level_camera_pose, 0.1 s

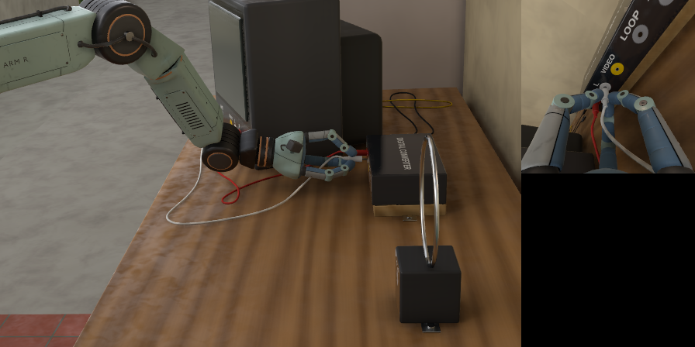R 143 520 1419, 99 16 -2, -16 99 1, 5, tips 0 -16 146, 6 4 144, -7 5 145. Base. Camera 569, -2 35 94, 100 6 0
R536630605599516498484599501005t500500500i500500500m500500500 B500500500

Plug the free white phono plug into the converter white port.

R536630605599516498484599501000t500512494i487492491m512493493
